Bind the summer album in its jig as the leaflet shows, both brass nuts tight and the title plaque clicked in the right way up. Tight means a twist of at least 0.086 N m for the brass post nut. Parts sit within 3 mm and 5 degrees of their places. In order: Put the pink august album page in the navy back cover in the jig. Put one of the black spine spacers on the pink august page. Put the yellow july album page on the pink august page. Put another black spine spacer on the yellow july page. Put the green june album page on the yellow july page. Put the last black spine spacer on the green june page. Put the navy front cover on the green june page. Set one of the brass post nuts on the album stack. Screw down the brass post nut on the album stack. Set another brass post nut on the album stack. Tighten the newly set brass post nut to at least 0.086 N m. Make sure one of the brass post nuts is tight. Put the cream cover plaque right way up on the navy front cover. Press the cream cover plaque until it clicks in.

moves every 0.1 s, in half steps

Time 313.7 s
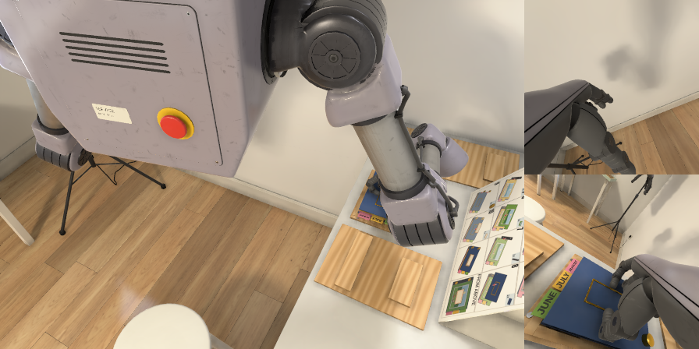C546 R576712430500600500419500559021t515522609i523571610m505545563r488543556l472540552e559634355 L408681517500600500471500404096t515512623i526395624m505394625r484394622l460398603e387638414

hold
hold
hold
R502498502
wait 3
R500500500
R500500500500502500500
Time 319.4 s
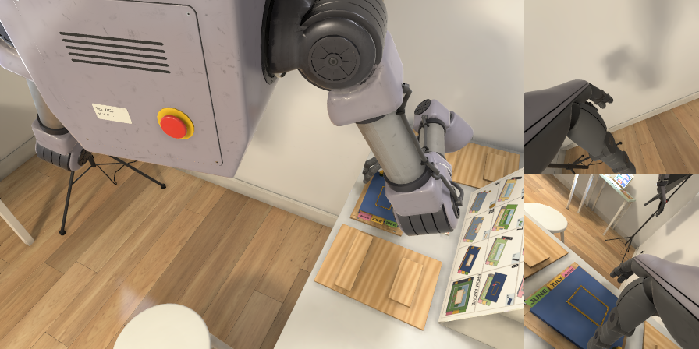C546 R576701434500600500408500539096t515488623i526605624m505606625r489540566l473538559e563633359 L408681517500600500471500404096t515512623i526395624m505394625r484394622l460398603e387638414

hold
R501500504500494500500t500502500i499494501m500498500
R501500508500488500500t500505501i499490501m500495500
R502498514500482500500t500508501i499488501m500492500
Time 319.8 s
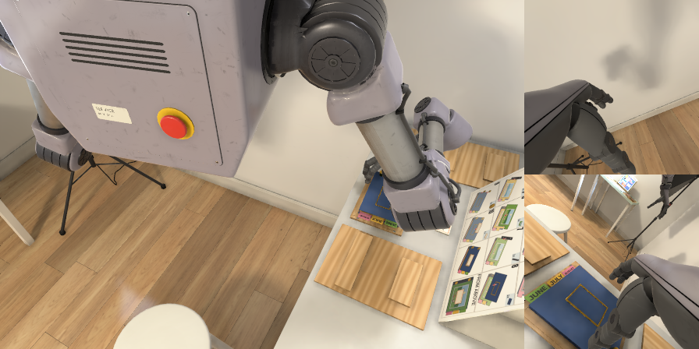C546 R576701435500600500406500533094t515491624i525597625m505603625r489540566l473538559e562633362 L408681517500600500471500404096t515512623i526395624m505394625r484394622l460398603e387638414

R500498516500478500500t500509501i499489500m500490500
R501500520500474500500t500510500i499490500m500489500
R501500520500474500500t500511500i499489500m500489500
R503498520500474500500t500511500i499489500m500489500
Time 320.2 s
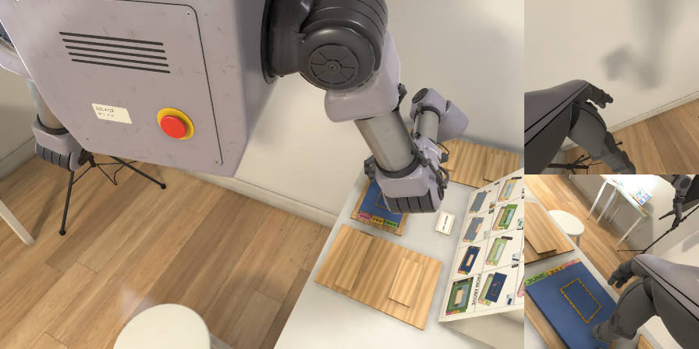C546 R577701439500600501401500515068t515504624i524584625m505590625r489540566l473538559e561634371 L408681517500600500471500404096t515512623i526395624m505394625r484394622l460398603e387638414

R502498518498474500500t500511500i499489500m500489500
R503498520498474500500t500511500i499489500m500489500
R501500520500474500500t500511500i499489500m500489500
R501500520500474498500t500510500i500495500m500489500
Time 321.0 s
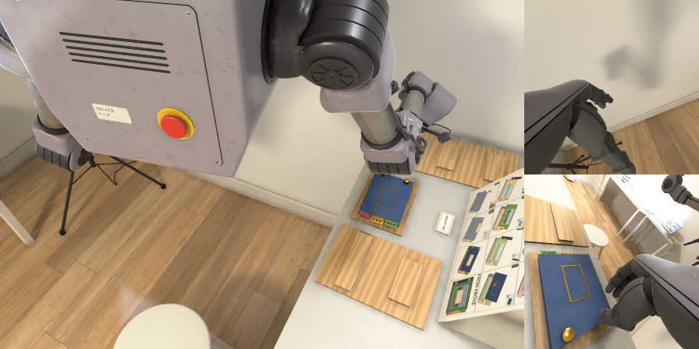C546 R577701447500600501402500479028t515525624i522568625m505569625r489540566l473538559e556631393 L408681517500600500471500404096t515512623i526395624m505394625r484394622l460398603e387638414

R501500520500474498500t500505499i500496499m500496499r500501499
R500500518500478500500t500501500i500499500m500499500r500501500
R502500514498480500500t500504499i500498499m500498499
R503498510498486498500t500499500i500502500m500501500
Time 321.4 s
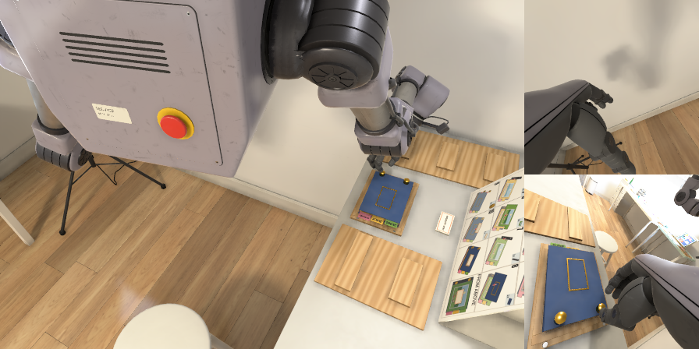C546 R578701450500600500408500461023t515527624i522566625m505566625r489541566l473538559e554628403 L408681517500600500471500404096t515512623i526395624m505394625r484394622l460398603e387638414

R499498508500490500500
Ri500502501
R500502500500498500500r500499500
hold
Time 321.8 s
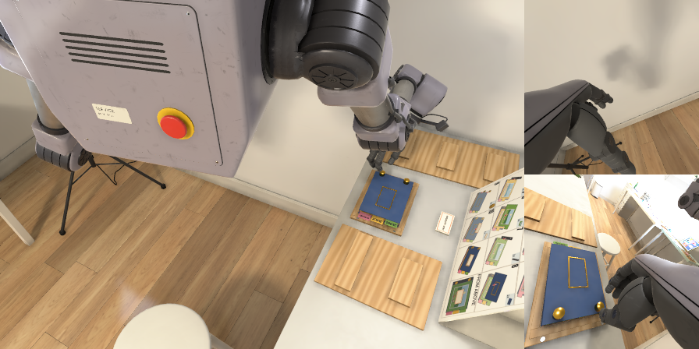C546 R578700451500600500409500458026t515526624i522568625m505567625r489540566l473538559e554627405 L408681517500600500471500404096t515512623i526395624m505394625r484394622l460398603e387638414

hold
R502504500t500501501i500499500m500500501
R502510500t500502500i500498500m500499500
R500516500t500507499i500496499m500497499r500501498l500500499
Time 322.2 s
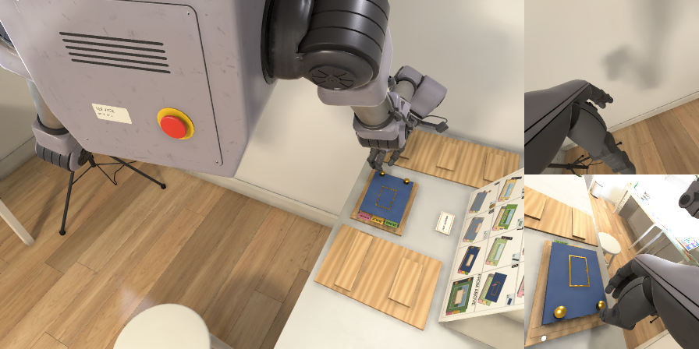C546 R578702451500600500409500458024t515527624i522566625m505567625r489540566l473538559e554626406 L408681517500600500471500404096t515512623i526395624m505394625r484394622l460398603e387638414

R500518500t500501500i500499500m500499500r500501500l500499500
R500522500t500499500i500501500
R500522500m500501501r500500501
R500518500i500501500
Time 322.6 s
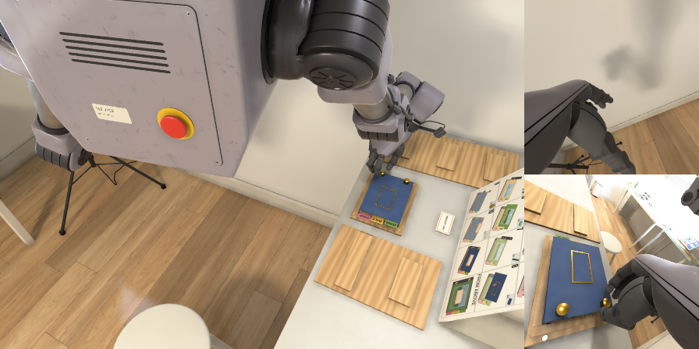C546 R578706451500600500409500458023t515528624i522567625m505566625r489541566l473537559e554624409 L408681517500600500471500404096t515512623i526395624m505394625r484394622l460398603e387638414

R500514500
R500510500
R500506502
R500504500
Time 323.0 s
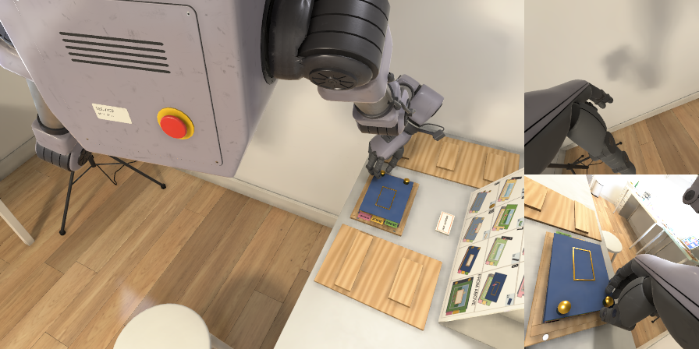C546 R578708451500600500409500458024t515528624i522566625m505566626r489541566l473537559e554622412 L408681517500600500471500404096t515512623i526395624m505394625r484394622l460398603e387638414

hold
hold
Rt500501500i500499500m500498500
Rt500504500i500495500m500495500
hold
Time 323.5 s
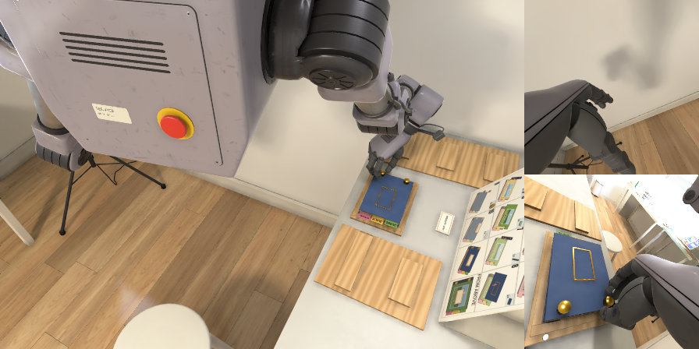C546 R578708451500600500409500458019t515530624i522564625m505563626r489541566l473537559e554622412 L408681517500600500471500404096t515512623i526395624m505394625r484394622l460398603e387638414

Rt500504500i500496500
Rm500498499
Rt500507498i500497499m500496498r500500498l500501499
Rt500501500i500498500m500498500r500499500l500501500
Ri500496500m500496500
Ri500501500m500501500r500500501l500500501
Rt501506499i500498499m500498499r500501499l500500499
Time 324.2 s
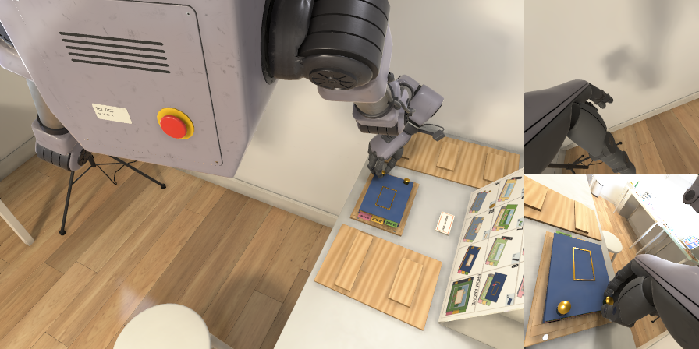C546 R578708451500600500409500458012t515533624i522560625m505559625r489540566l473538559e554622412 L408681517500600500471500404096t515512623i526395624m505394625r484394622l460398603e387638414

Rt501512496i500496498m500497498r500500497l500500497
Rt501513496i500495498m500495498r500500497
Rt501512496i499493498m500494497r500500497
Rm500493497r500500497l500500498
Rr500500497l500500498
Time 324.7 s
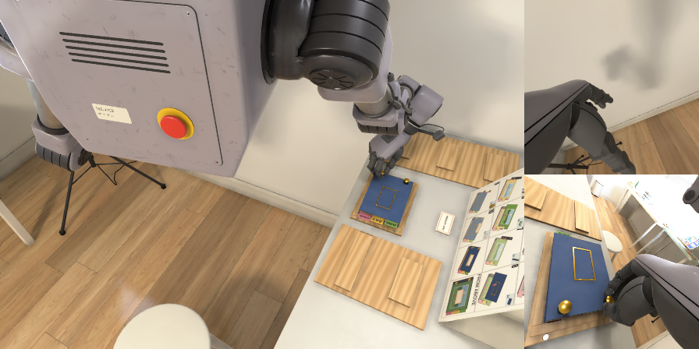C546 R578709451500600500409500458008t515535623i522559625m505558624r489540562l473538556e554622412 L408681517500600500471500404096t515512623i526395624m505394625r484394622l460398603e387638414

Rm500494498r500500497l500500498
Rr500501497l500501498
R500500500500504498500t501513496l500501498
R500500500500522498500i499493498m500493497r500501498l500501498
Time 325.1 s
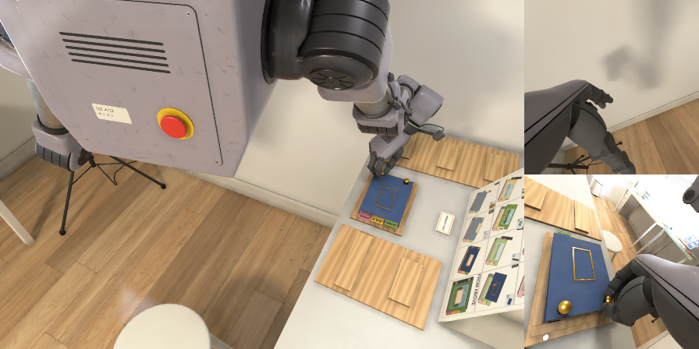C546 R578708451500600500409500459008t515535624i522559625m505558625r488541558l473539553e554623411 L408681517500600500471500404096t515512623i526395624m505394625r484394622l460398603e387638414

R500500500500544500500r500501498l500501498
R502500498502572500500
R502500498502594500500
R499500496502602502500
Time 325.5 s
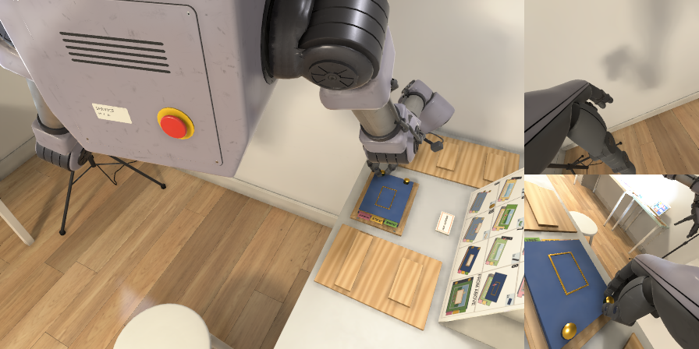C546 R578709451501600500400501506008t515535624i521558625m505558625r488542556l472540551e557630395 L408681517500600500471500404096t515512623i526395624m505394625r484394622l460398603e387638414

R498500498502604502500t502514495r500501499
R498500498502604502500
R498502498502604502500
R498502498502604500500
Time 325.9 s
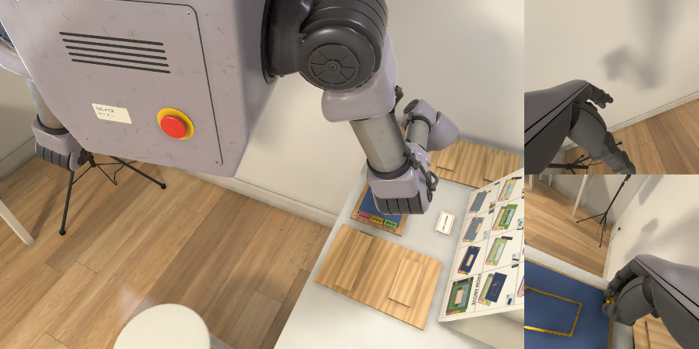C546 R578708451501600500426501567008t515535624i521558625m505558625r488543556l472540551e556636370 L408681517500600500471500404096t515512623i526395624m505394625r484394622l460398603e387638414

R498500500502604500500
R498500500502606500500
R498502500502606500500
R498502500502604498500
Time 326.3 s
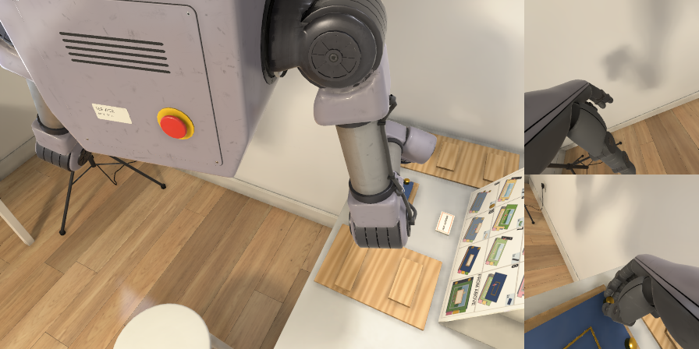C546 R577709451499600500493500600008t515536624i521559625m505558625r488543555l472540551e542641358 L408681517500600500471500404096t515512623i526395624m505394625r484394622l460398603e387638414

R498500502500606498500
R498500502500604498500
R498502502499606496500
R498502502499606496500
